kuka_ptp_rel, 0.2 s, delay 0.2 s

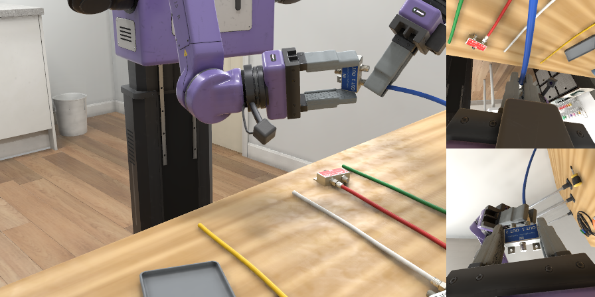R joints 128 -8 2 109 -81 104 -84, 564 -26 210, 54 84 11, -27 29 -92, 54. L joints 117 0 32 50 31 -92 71, 590 8 200, -25 -46 -85, 49 -82 30, 11. Torso joints 684. Camera 1106 -570 362, -81 49 -33, 52 85 -1

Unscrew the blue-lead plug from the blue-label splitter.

R: PTP_REL {A1 -0.31, A2 0.38, A3 0.14, A4 -0.23, A5 -0.42, A6 0.08, A7 -0.25}
R: GRIP(44.1)
L: PTP_REL {A1 0.06, A2 0.03, A3 0.00, A4 0.12, A5 -0.03, A6 0.09, A7 -0.05}
L: GRIP(0.0)
